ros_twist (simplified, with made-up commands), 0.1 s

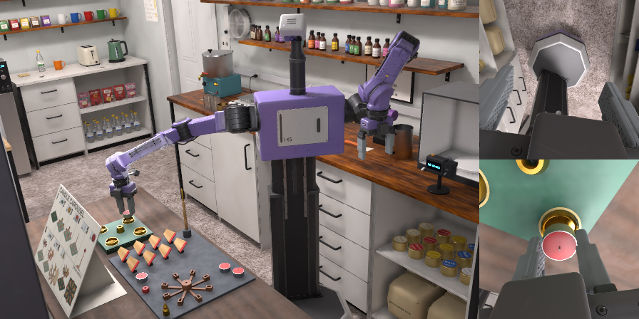R 103 -721 71, -1 2 -100, -40 -92 -1, 36. L 424 183 357, 0 0 -100, 25 -97 0, 94. Base. Camera 1908 -370 987, -92 6 -38, 9 99 -7

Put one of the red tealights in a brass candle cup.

right_twist: {linear: {x: 0.001, y: 0.000, z: -0.040}, angular: {x: -0.08, y: 0.00, z: 0.09}}
right_gripper: {position: 0.032}
left_twist: {linear: {x: 0.000, y: 0.000, z: 0.000}, angular: {x: 0.00, y: 0.00, z: 0.00}}
left_gripper: {position: 0.094}
cmd_vel: {linear: {x: 0.000, y: 0.000}, angular: {z: 0.00}}
